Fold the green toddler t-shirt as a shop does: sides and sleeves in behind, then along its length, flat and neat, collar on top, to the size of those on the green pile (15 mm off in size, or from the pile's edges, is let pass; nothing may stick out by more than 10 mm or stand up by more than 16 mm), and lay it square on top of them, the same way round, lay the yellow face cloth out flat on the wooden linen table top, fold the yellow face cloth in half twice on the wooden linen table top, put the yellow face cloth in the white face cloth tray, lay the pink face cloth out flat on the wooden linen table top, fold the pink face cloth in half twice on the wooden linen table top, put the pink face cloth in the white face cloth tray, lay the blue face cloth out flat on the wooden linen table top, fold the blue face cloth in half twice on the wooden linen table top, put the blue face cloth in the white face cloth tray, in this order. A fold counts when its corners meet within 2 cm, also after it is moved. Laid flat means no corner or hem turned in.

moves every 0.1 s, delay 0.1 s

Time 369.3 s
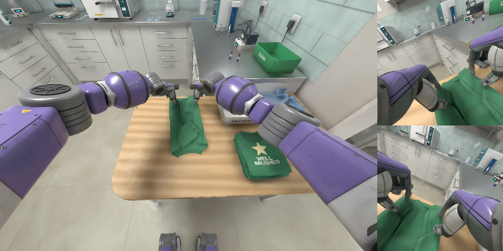C551 R503614389476597506496493600012t515528624i515566625m506544575r490540566e553558297 L475614388524597507503507400012t515472625i515434626m507457574r490460566e426546299 E500552

hold
R500500500
Rt500499500i500501500 Lt500502500i500498500
R499500499500499500500 L500500499
R499500499499499500500t500497500i500502500 L500499498499499499500
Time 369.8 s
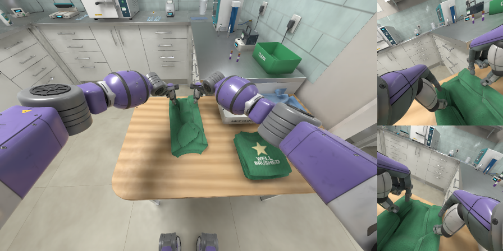C551 R503614389476597506496493600013t515527624i515567625m506544575r490540566e553558297 L475614388524597507503507400014t515473625i515433626m507457574r490460566e426546299 E500552

R500499499499498500500i500502500 L500499497t500502500i499498500
R500498499499498500500i500502500 L500498496498499500500
R500499499499497500500t500498500i500503500 L499499496498499500500t501504500i500496500
R500499499499497500500t500498500 L499499496498498500500t500502500i500498500
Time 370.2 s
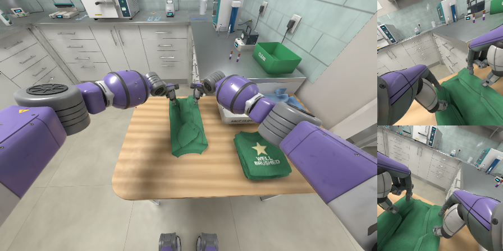C551 R503614388476597504494495600016t515525624i515569625m506544575r490540566e553558297 L475614386524597506505505400017t515475625i515431626m507457574r490460566e425546299 E500552

R500499498498497500500t500496500i499504500 L499499495498498500500t500505500i500495500
R500499498498496500500t500498500i499502500 L500499495498498500500t500501500i500499500
R500500498498496500500t500496500i499504500 L499499495498498500500t500506500i500494500
R499500498499496500500t500498500i500502500 L500500496498499499500t500501500i500499500
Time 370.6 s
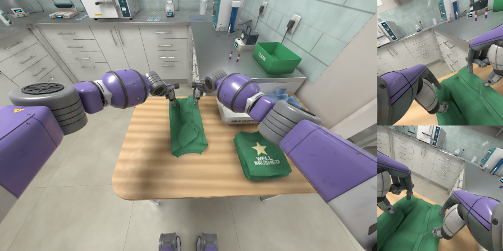C551 R503613388475597500488497599021t515522624i515572625m506544575r490540566e553557297 L474614384524597504508502400023t515479625i515427626m507457574r490460566e423545299 E500552

R499500498499496500500t500495500i500505500 L500500496498499500500t500506500i500494500
R500500498498496500500t500498500i500501500 L499501496t500501500i500499500
R500500498498497499500t500495500i500505500 L499502496t500505500i500495500
R500500497498497499500t500498500i500502500 L499504496t500501500i500499500
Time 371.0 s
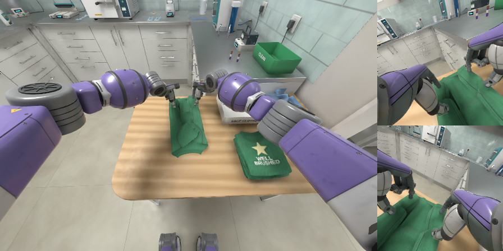C551 R503613387476597497483499599027t515518624i515576626m506544575r490540566e552557298 L474614383524597502509500400029t515483625i515423626m507457574r490460566e422545299 E500552

R499502497t500496500i500504500 L500506496t500504500i500496500
R500505497t501498500i500501500 L500507497t500502500i500499500
R500508497t501496500i500503500e502501499 L500508498t500503500i500497500
R500510497t500498500i500502500 L500508498
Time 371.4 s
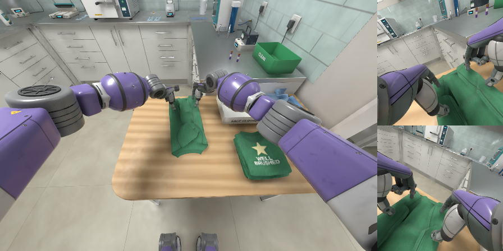C551 R503615385476597495481500598032t515514624i515579626m506544575r490540566e552557298 L474616381524597502509500400034t515487625i515420626m507457574r490460566e422546298 E500552

R499510498t500497500i500503500 L500508498t500502500
R499511497 L499508498t500502500i500498500
R499509498t500498500i500502500 L499507499
R500508499 L500506499
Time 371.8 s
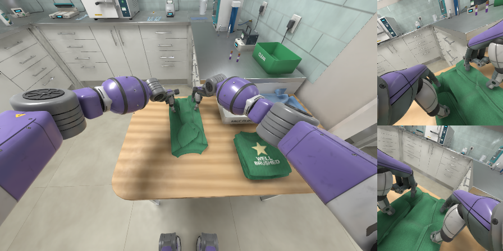C551 R502619384476597495481500598037t515511624i515583626m506544575r490540566e552559297 L474620381524597502509500400038t514489625i515417626m507457574r490460566e422548298 E500552

hold
hold
hold
R500500499
hold
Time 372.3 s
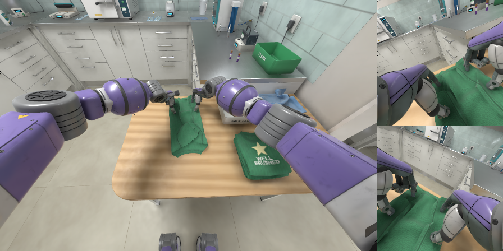C551 R502620384476597495481500598038t515510624i515583626m506544575r490540566e551559297 L474620380524597502509500400038t514489625i515416626m507457574r490460566e422549298 E500552

hold
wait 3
R500501500 L500501500
hold
R499502500 L501502500
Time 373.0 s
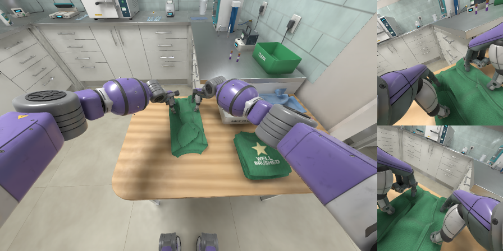C551 R502621384476597495481500598038t515510624i515583626m506544575r490540566e551559297 L474621380524597502509500400038t514489625i515416626m507457574r490460566e422549298 E500552

hold
R500502500 L500502500
L500501500
R499502500
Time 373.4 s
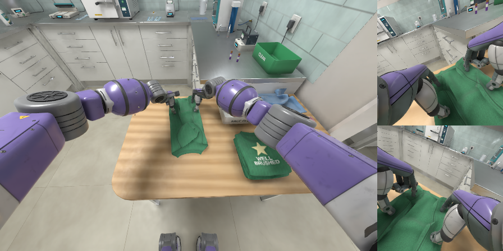C551 R502621384476597495481500598038t515510624i515583626m506544575r490540566e551559297 L474621380524597502509500400038t514489625i515416626m507457574r490460566e422549298 E500552

L500501500
Lt501501500
R500501500
Li500501499
hold
Lt500496500i500503500
Lt500492499i500506500m500500497r500499498
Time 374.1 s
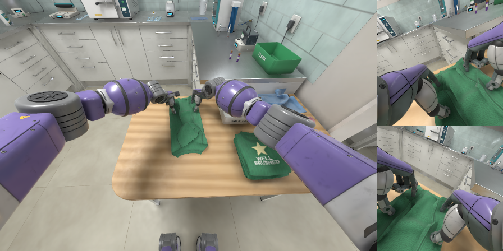C551 R502621384476597495481500598038t515510624i515583626m506544575r490540566e551560297 L474621380524597502509500400038t515490625i515417625m507457574r490460566e423549298 E500552

Rt500498500i500501500 Lt500494499i500505500r500500497
L500501501t500498500i500501500m500500498r500500498
R500501501t500496500i500503500 L500501502t500503500i500497500m500500501r500500501
R499501502i500504500 Lt500508500i500492500m500500503r500500503
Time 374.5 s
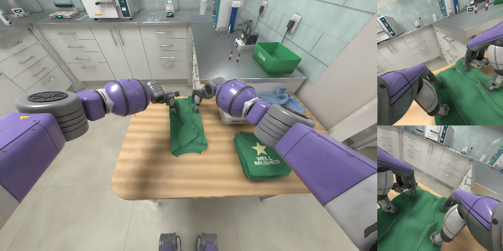C551 R502621384476597495481500598040t515509624i515584626m506544575r490540566e550560297 L474621381524597502509500400031t515485624i515421625m507457571r490460563e423549298 E500552

R499501502t500496500i500505500 L500500502t500503500i500497500
R499501502t500496500i500505499 L500500502t500508500i500493500
R500501502t500495500i500506499 L500500503t499504500i500497500
R500501502i500506499 Lt499509500i500492500
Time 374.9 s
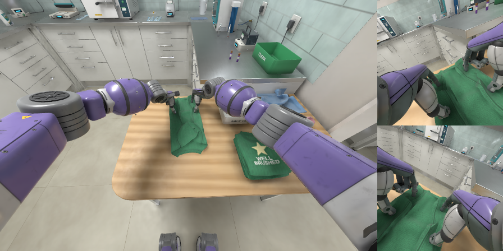C551 R502622385476597495481500598044t515506624i515587625m506544575r490540566e549559297 L474621381524597502509500400039t515490624i515416625m507457574r490460566e423549298 E500552

R500501502t500496500i500506500 L500501502t499505500i500496500
R500501502t500496499i500505500 L500501502t500508500i500493500
R500501502t500496499i500505500 L500500502i500495500
R499501503t500496499 L500500502t500506500i500494500
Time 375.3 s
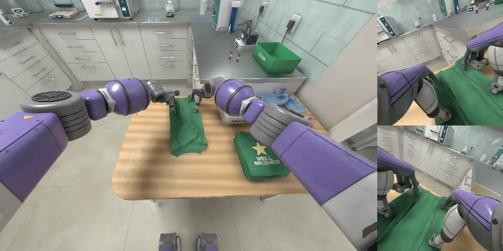C551 R502622385476597495481500598052t515501624i515593625m506544575r490540566e548559298 L474621382524597502509500400052t515499624i515408625m507457574r490460566e424550298 E500552

Rt499496500i500505500 L500500502t500505500i500494500
R499500502 L500501502
R500500502 L500501502t500501500i500499500
R500501502i500501500 Lt500493501i500507501m500500499r500500499
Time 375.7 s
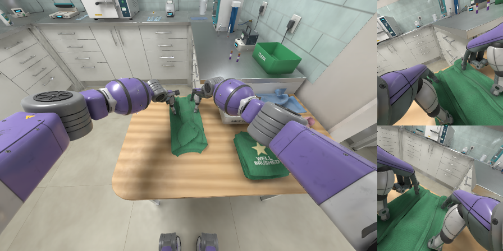C551 R501622386476597495481500598057t515498624i515596625m506544575r490540566e546558298 L474621383524597502509500400060t515505624i515402626m507457574r490460566e425550298 E500552

Rt500505501i500496501m500500499 L500501501t500487501i500512501m500500497r500500497
Rt501510501i500491501m501500497r500501498 Lt501486501i501513501
Rt501514501i500487501r500500497 Lm500500497r500500497
Rm500500497r500500497 Lt500493500i500506500m500500497r500500497
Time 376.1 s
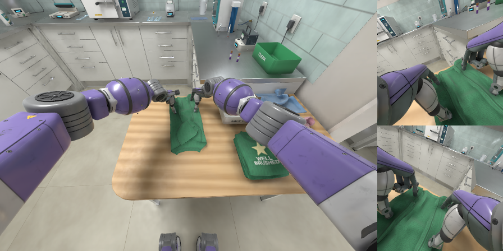C551 R501622387476597495481500598049t515503625i515592626m506544573r490541565e545558298 L474621383524597502509500400043t516493625i515414627m507456571r490460563e425550298 E500552

Ri500493500m500500497r500500497 Lt500497499i500502499m500500497r500500497
R500502499i500497500m500500497r500500497 Lt500500499i500500499m500500497r500500497
Rt500500499i500499499m500500497r500500497 Lt500499499i500500499m500500497r500499498
Rm500500497r500501498 Lt499498500i499502500m500500499
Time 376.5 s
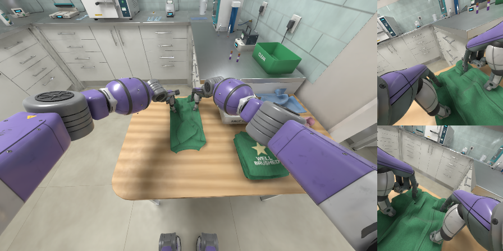C551 R501622387476597496481500598038t516511625i515585626m506544569r490540561e545558298 L474621383524597502509500400039t516490625i516416626m507456568r490460560e425550298 E500552

Rm500500499 Lm500500501r500499501
Rt500501500i500497500m500500501r500500501 Li500502500m500500503r500500502
Rm500500502r500500502 Lm500500503r500500503
R500502499t499501500i499498500m500500503r500500503 L500501499m500500503r500501503
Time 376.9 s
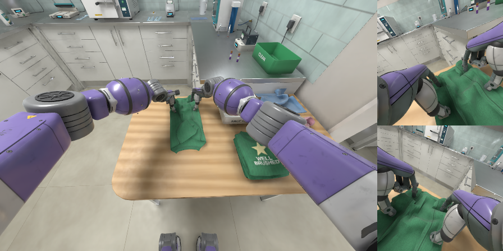C551 R501622387476597495481500598038t516511624i516585625m506544568r490541560e545558298 L474621383524597502509500400038t516490625i515417626m507456569r490459561e425550298 E500552

R500502496 L500501497
R501502493i500499500m500500502r500499502 L500501494m500500502r500500502
R501502491m500500502r500499502 L500501492
R501502489500501500500 L501501491500501500500r500500501
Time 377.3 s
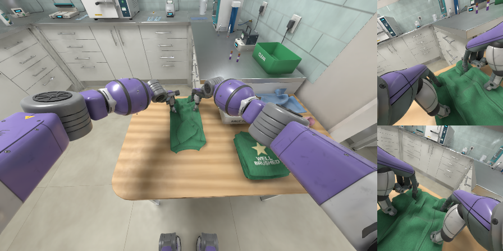C551 R501622385476597496481500598038t515512624i515585625m506544571r490541563e549559297 L474621381524597502509500400036t515488625i515418626m507457572r490459564e423550298 E500552

R501502488 L501502490m500500501
R501501487499501500500 L501501489
R501501486m500500501 L501501488500501499500
R501502486499501500500 L501501487r500500501
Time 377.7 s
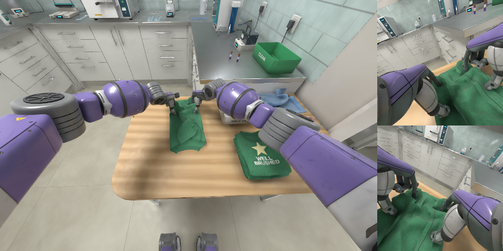C551 R502622381476597496482499598037t515512624i515585625m506544572r490540564e555561295 L474621378524597502508500400036t515487625i515418626m507457572r490459564e420550297 E500552

R502502486 L501501487500501500500
R501502485r500500501 L501502486499501500500
R502502484499501500500 L501502486
R501502484 L501501486500501500500
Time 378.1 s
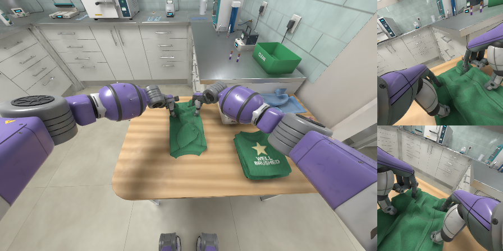C551 R502622376476597496483500599037t515512624i515585625m506544573r490540564e561563293 L475621373525597502507500400036t515487625i515418626m507457573r490459565e416550295 E500552

R501501484500501500500 L501501486500502500500
R501502484500501500500 L501501486
R501502484499501500500 L501501486
R501501485499501500500 L502501486500501500500
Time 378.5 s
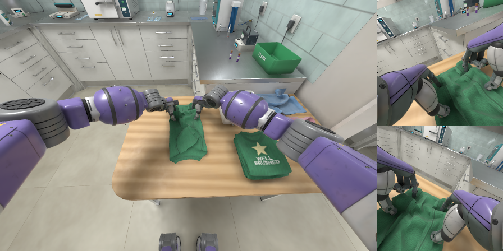C551 R502622369476597497485499599037t515512624i515585625m506544573r490540565e567566290 L475621367525597501505500400036t515487625i515418626m507457573r490459565e412550293 E500552

R501501484 L501501486
R501502485499501500500 L501501486500501500500
R501502486 L501501487
R502501486500501500500 L501501488500501500500
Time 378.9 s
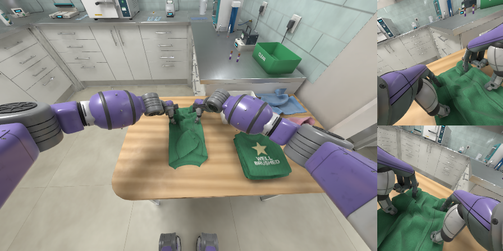C551 R503622363476597497486500599037t515512624i515585625m506544573r490540565e571567287 L476621361525597501504500400036t515487625i515418626m507457573r490459565e409551291 E500552

R501502486500501500500 L501501488
R501502487 L501501488500501500500
R501502489499501500500 L501501490
R501502490 L501501491499501500500
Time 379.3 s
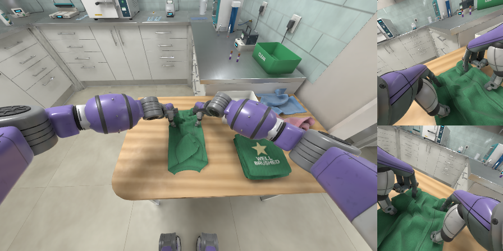C551 R503622358476597498487499599037t515512624i515585625m506544573r490540565e574569284 L476621356525597501503500400036t515487625i515418626m507457573r490459565e406552289 E500552

R501501491 L501501492
R501501492 L500501494500501500500
L500501497
L500501499
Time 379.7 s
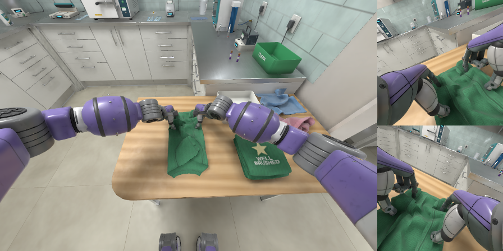C551 R504622355476597497488500599037t515512624i515585625m506544573r490540565e576569282 L476621353525597500502500400036t515487625i515418626m507457573r490459565e405552288 E500552

hold
hold
R500499500t500499500 L500499500
R500497500t500498500i499499500m500500501 L500496500t500502500i499500500m500500501
R500494500t500492500i499505500r500500501 L499494500t500508500i500494500r500500501
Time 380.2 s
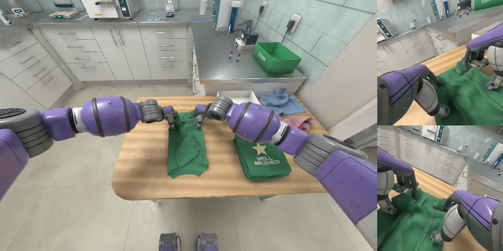C551 R504621354476597497488500599037t515512624i515585625m506544573r490540565e576569282 L476621353525597500501500400036t515488625i515418626m507457573r490459565e404552288 E500552

R500492500t500496500i500502500 L499492500t500504500i500497500m500500501
R500491500t500494500i500504500 L499491500t500507500i500494500
R501492500t500499500i501500500 L500491500t500502500i500499500
R501492500500501500500 L500491500t500501500i500499500
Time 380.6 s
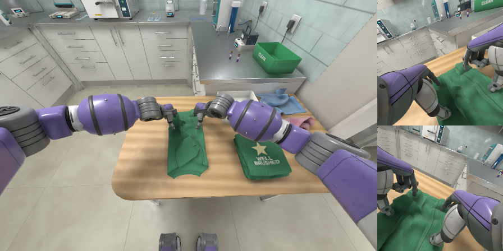C551 R504618354476597497488500599045t515506624i515588625m506544574r490540566e577569283 L476618353525597500501500400045t515494625i515412626m506457574r490459566e403551287 E500552

R502491500t500503500i500498500 L500491499t500498500i500502500
R502491498500502500500i500498500 L499491497t500496500i500504500
R502491495500502500500t501507500i500493500m500500498r500500498 L499491495500499501500
R502492492500503500500t500504500i500496500m500500501r500500501 L499491492t500497500i500504500
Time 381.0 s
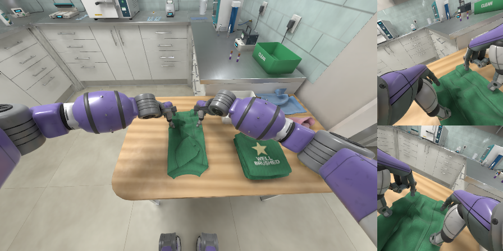C551 R505615354476597498490500600042t515508624i515587625m506544574r490540566e578567283 L475614352525597500501500400042t515492625i515415626m506457574r490459566e402549287 E500552

R503491490500503500500t500504500i500495500r500500501 L500491490t500495500i500504500
R503492489499503500500t500503500i500495500m500500501r500500501 L500493488500499500500t500492500i500505500
R503493488499503500500t500506500 L500494487t500490500i500505500e494495497
R502495488500502500500t500503500i500495500 L500496487t500492500i500505500
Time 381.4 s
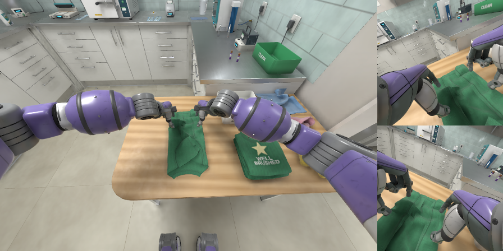C551 R506611350476597498494500600033t515513624i515579626m506544574r490540566e580567281 L475611348524597501503500400033t515486625i515420626m506457574r490459566e400548286 E500552

R503497488500502499500t500505500i500495500 L499498489t500497500i500505500
R502499489i500495500 L499500489t500497500i500505500
R502500489t500506500i500495500 L500500489t500496500i500506500
R501501489t500504500i500495500 L501500489t500496500i500506500
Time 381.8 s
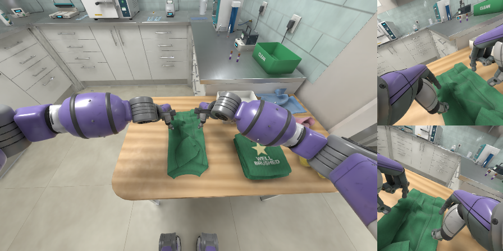C551 R507610345476597499497500600025t515518624i515574626m506544574r490540566e582568279 L475610343524597501503500400023t515480625i515426626m507457574r490459566e398547285 E500552

R502501489t500506500i500495500e507498496 L500501489t500495500i500506500
R502501490i500495500 L500502489t500495500i500506500
R501501490t500504500i500495500 L500503489t500495500i500506500
R501503490t500504500i500494500 L500503490t500494500i500505500
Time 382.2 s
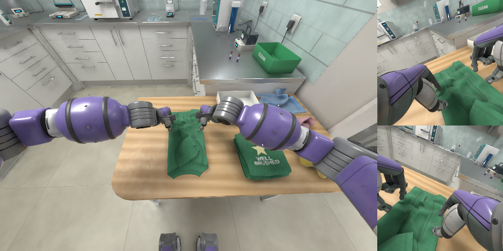C551 R507611341476597499497500600016t515524624i516568626m506544574r490540566e585567278 L475611338524597501503500400014t515474625i515434626m507457574r490459566e397548283 E500552

R501503490t500504500i500494500 L500503490t500496499i500505499
R501504491t500505500 L500503491t500491498i501509498m500500498r500500498
R500503492t500505500i500496500 L500503492t499496500i500503500m500500501r500501500
R500503493t500505500 L500503493t500498500i500502500m500500501
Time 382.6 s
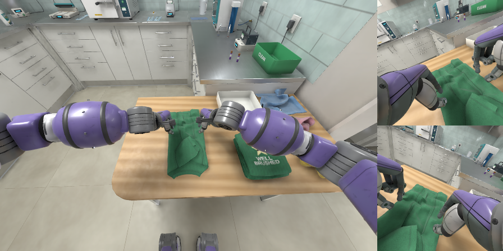C551 R508612337476597499496500600008t515529624i516561626m506544574r490540566e586568276 L475612335524597501503500400002t515466624i516442625m507457573r490459565e395549282 E500552

R500503494t500501500 L500503494t500502501i500498501r500500501
R500503496t500505498i501494498m500500499r500500499 L500502496t500500501
Rt500502500i500500499m500500501r500500499 Lt500499500
Ri500501500r501500500 Lt500499500
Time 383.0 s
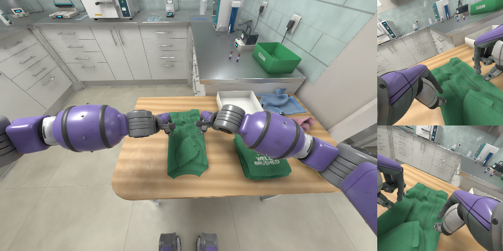C551 R508613335476597499497500600001t516534624i516556625m506544574r490540566e587569274 L475613332524597501503500400003t515467625i516441626m507457574r490460566e395550281 E500552

Rm500500501r500500501
L500501500499500500500
R501502500497500500500 L500503499497500500500
R501505499494500500500 L500505499494500500500
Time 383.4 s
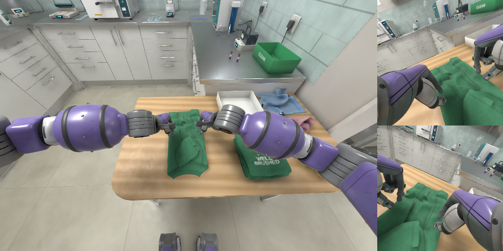C551 R508613335476597498496501600002t515534625i516559625m506544575r490540566e587569274 L475613332524597500503499400002t515466625i516441626m507457574r490460566e395550281 E500552

R500507498491500500500 L500507498491500500500e504494506
R500509497489500500500 L500509497489499500500
R501510497488500500500 L500509496488500499500
R502510497489500500500 L500510497488500499500
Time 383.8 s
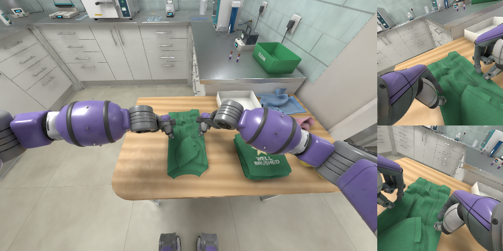C551 R508616333476596485496514599002t515534625i516559625m506544575r490540567e586569276 L475616331524596487504486401002t515466625i516441626m507457574r490460566e396549283 E500552

R501508498490500500500 L500508498490500500500
R500507498492500500500 L500507498492500500500
R500504499 L500504498495500500500
hold
